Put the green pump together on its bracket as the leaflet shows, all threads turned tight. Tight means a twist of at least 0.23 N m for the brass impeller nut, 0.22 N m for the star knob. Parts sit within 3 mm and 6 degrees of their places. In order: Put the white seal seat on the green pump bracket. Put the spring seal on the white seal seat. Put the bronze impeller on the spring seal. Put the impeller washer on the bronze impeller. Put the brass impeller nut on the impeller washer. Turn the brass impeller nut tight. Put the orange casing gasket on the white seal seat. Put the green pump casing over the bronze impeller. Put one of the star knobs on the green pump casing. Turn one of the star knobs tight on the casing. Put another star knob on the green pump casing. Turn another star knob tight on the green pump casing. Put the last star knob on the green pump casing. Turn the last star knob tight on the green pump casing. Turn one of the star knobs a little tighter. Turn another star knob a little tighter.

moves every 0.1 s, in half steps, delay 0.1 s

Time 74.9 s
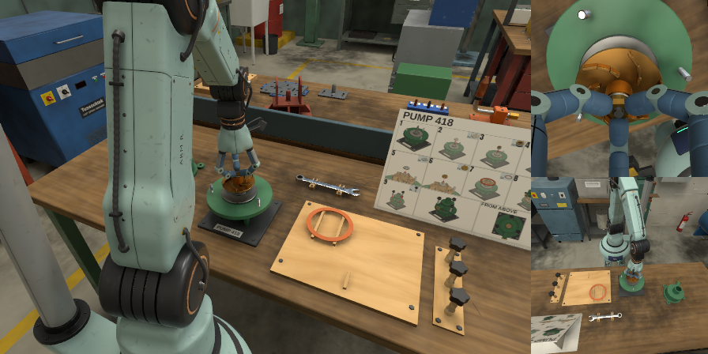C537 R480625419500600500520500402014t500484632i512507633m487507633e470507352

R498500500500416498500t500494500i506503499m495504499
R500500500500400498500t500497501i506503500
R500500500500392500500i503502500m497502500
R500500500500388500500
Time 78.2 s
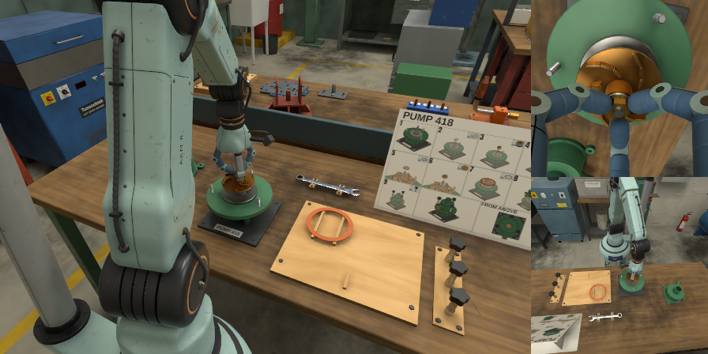C537 R480625419500600500429500429017t500484633i515508633m486508633e470507352

R500500500500516500500t500499500i496497500m504497500
R500500500500536500500t500503497i495497496m505497496
R500502500500558500500t500511491i485492487m515491487
R500502500500584500500t500519486i477488478m522487478
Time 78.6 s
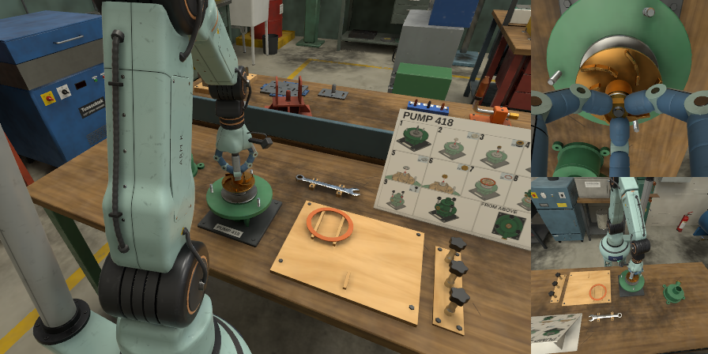C537 R480625419500600500416500446012t500485632i512506633m488507633e470507351

R500500500502604500500t500519485i476487476m524486475
R500500502502614500500t500519486m524486476
R500500502500614502500
R500500502500614502500
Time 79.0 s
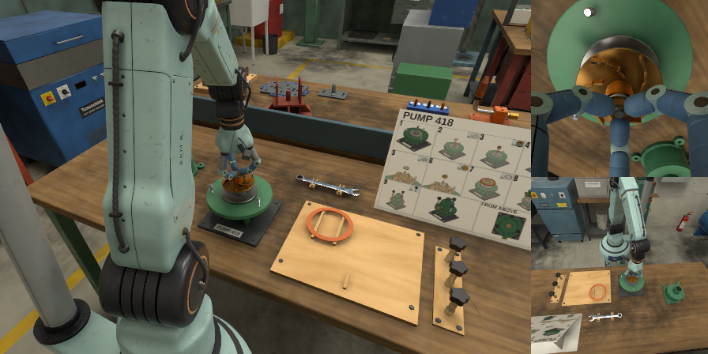C537 R480625419501600500402500521011t500486632i511507632m488507632e470507351

R500500502500614502500
R500500502500616500500
R502500502500616500500
R502500502502616500500
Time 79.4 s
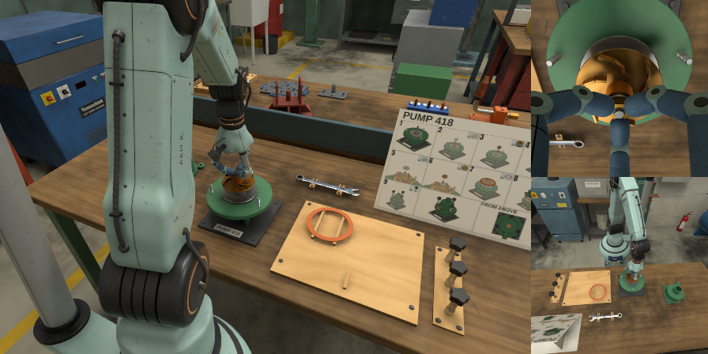C537 R480625419500600500444500583011t500486632i511507632m488507632e470507352

R502500500502616500500
R502500500502616502500
R502500500500614502500
R502500500500616500500
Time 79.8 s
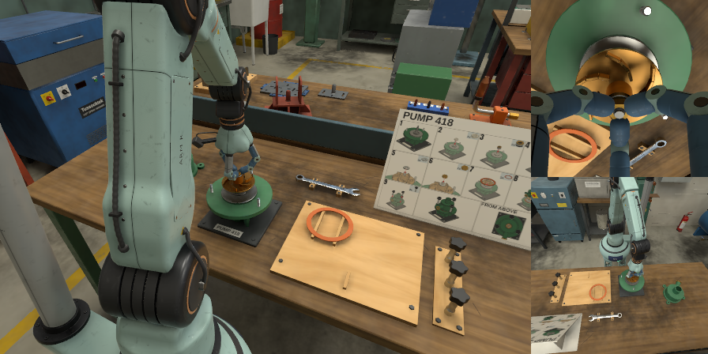C537 R480625419500600500538500592011t500486632i512507632m488507632e470507352

R502500500500616500500
R502500500502612500500
R502500498502616500500
R502500498500618500500
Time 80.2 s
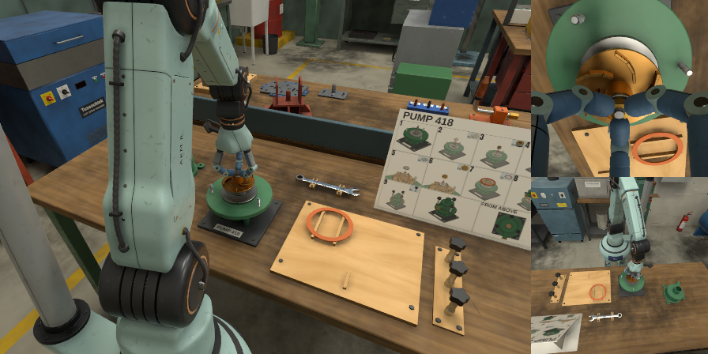C537 R480625419500600500595500530011t500486632i511507632m488507632e470507352

R502500498500608500500
R502500498500572500500t500518486m524485475
R502500498500536500500
R502500498500518500500
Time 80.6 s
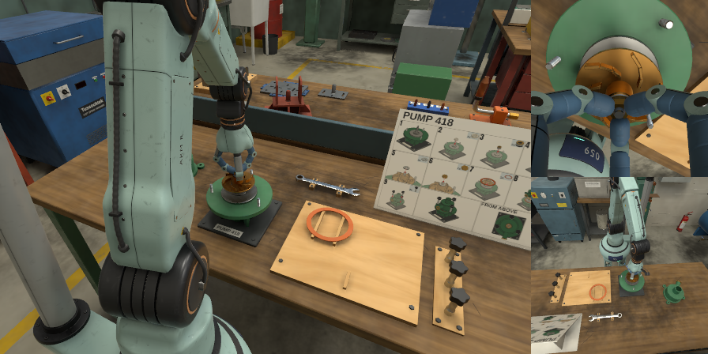C537 R480625419500600500594500466011t500486632i512507632m488507632e470507352

R502500498500514500500
R502500498500514500500
R500500498500514500500
R500500498500512500500
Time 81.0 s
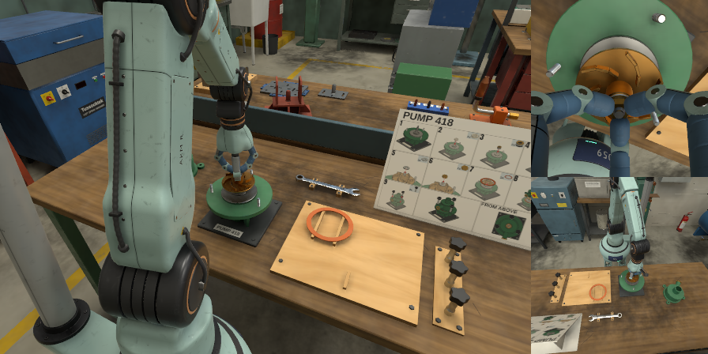C537 R480625419500600500590500457011t500486632i512507632m488507632e470507352

R502500498500508500500
R502500498500506500500
R502500498500506500500
R500500498500506500500
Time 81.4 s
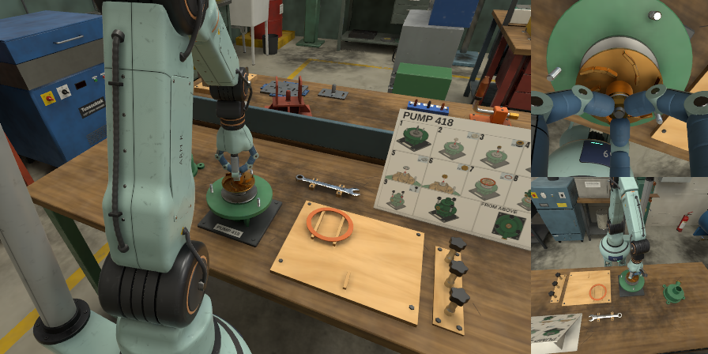C537 R480625419500600500587500451011t500486632i512506632m488507632e470507351

R500500500500506500500
R502500500498506500500
R502500498498506500500
R502500498500506500500
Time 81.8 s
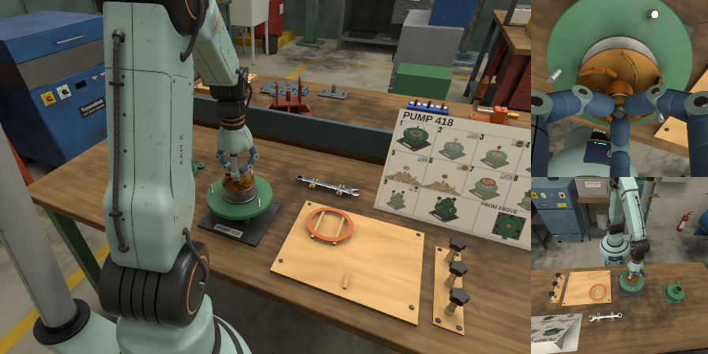C537 R480625419500600500585500448012t500486632i512507632m488507632e470507352

R500500498500506500500
R500500500500506500500t500518486m523484474
R502500500500508500500
R502500498500512500500
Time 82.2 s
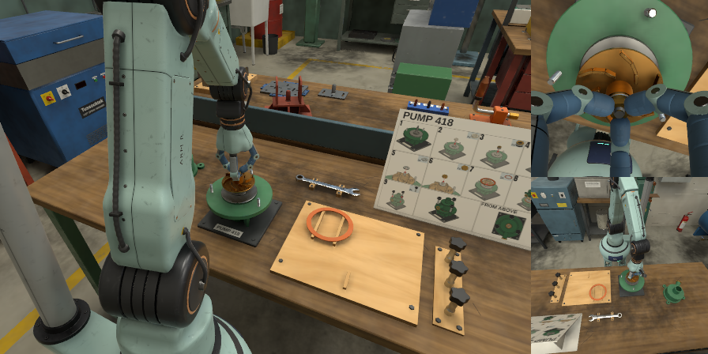C537 R480625419500600500584500445012t500486632i512506632m488507632e470507352

R502500500500514500500
R500500500500516500500
R500500500500516500500
R502500500500516500500
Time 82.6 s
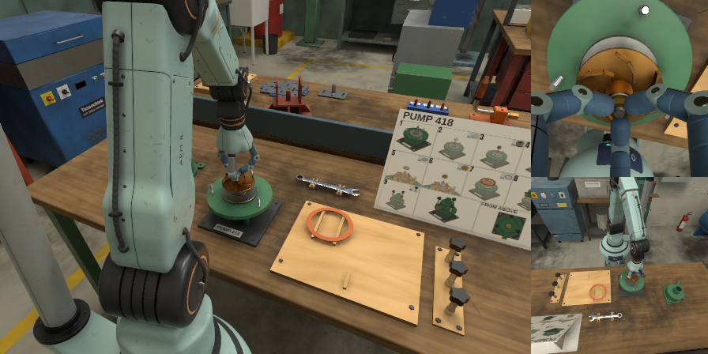C537 R480625419500600500578500438012t500486632i512506632m489508632e470507351

R502500500500516500500
R502500500500512500500i475488475m523483474
R500500500498510500500
hold
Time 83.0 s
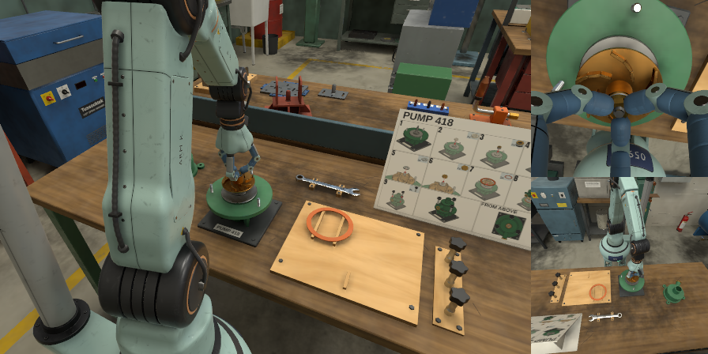C537 R480625419500600500573500431012t500486632i513506632m489508632e470507351

R502500500500506500500
R502500500500508500500
R500500500500508500500
Ri474489475m522482474
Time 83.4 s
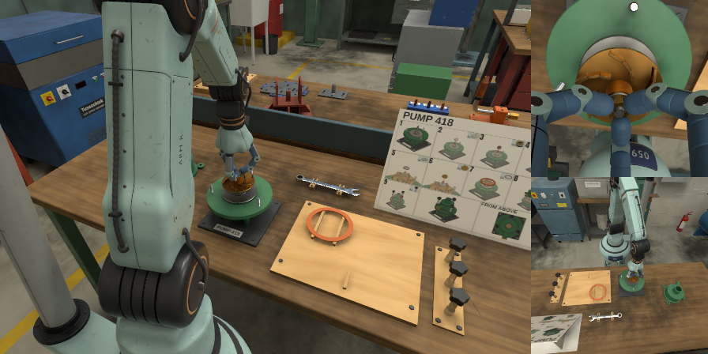C537 R480625419501600500570500429012t500486632i513506632m489508632e470507352

hold
hold
Rt500510494i484494489m513490489
Rt500499500i499500500m501500500
Rt500498500i502501500m498501500
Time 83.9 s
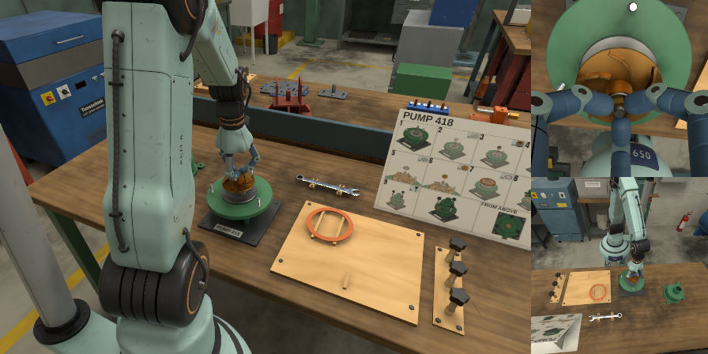C537 R480625419501600500570500428012t500486633i513506633m489508632e470507351

Rt500496500i504502500m496502500
Rt500489501i509506500m490505500
Rt500482502i519512505m480510505
Rt500479510i525516514m474514514
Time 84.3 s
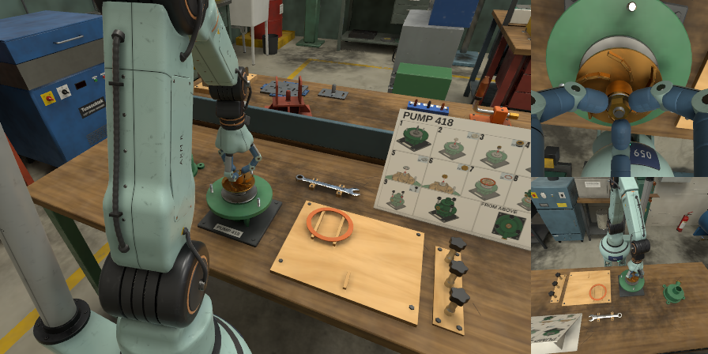C537 R480625419500600500569500428022t500480633i517508633m485510633e470507352

Rt500468512i529518512m470516512
Rt500466510i532520508m467518508
Rt500463505i531519502m468518502
Rt500477502
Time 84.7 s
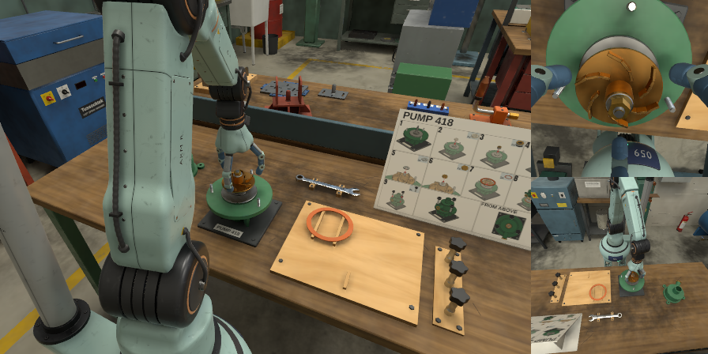C537 R480625419500600500569500427109t500439647i555532648m445532648e470507352

Rt500485499
Ri502501499
hold
hold
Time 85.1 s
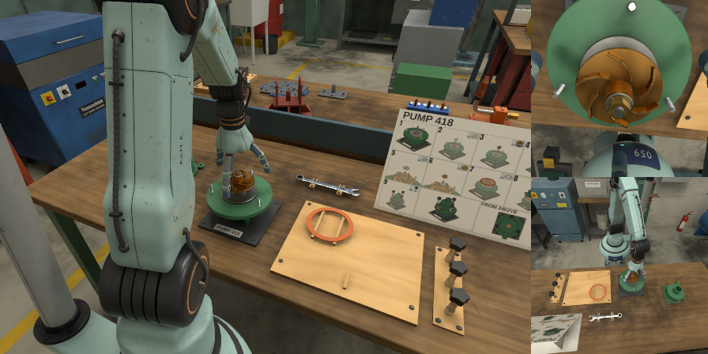C537 R480625419500600500569500427142t500419647i571541647m429541647e470507352

hold
hold
hold
R502484500
R502456498
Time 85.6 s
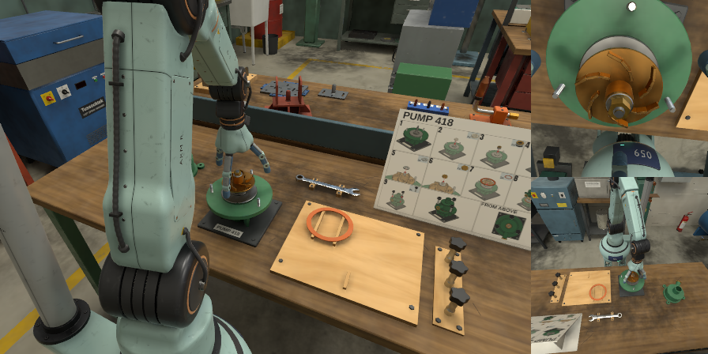C537 R480625419500600500569500427142t500418647i571541646m429541647e470507352

R509436497500494500500
R521426493500486500500
R542444489500480500500
R565472484500474500500
